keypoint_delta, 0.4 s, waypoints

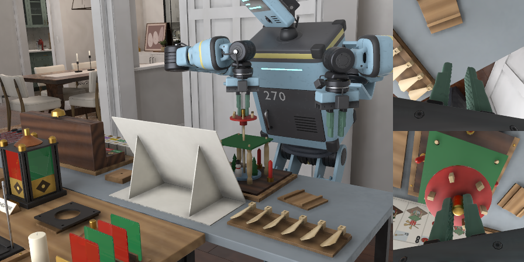R 150 301 1493, 0 100 0, 99 0 -14, 15. L 389 319 1232, 0 100 0, 99 0 11, 20. Base. Camera 551, -1 24 97, 100 4 0

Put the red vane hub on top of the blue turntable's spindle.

R500509500515499498486499502 L500500500 B500500500
